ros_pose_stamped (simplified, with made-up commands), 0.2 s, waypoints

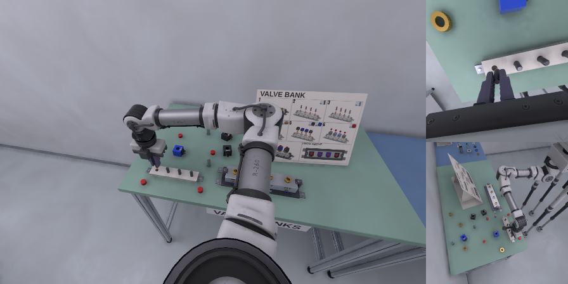R 611 317 64, 0 0 -100, 1 -100 0, 11. Base. Camera 249 16 613, 68 13 -72, 19 -98 0
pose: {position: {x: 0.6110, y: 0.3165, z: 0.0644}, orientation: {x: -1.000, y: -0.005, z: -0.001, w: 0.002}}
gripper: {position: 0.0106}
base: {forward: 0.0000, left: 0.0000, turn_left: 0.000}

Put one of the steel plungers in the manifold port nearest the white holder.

pose: {position: {x: 0.6172, y: 0.2703, z: 0.0911}, orientation: {x: -1.000, y: -0.004, z: 0.000, w: 0.001}}
gripper: {position: 0.0069}
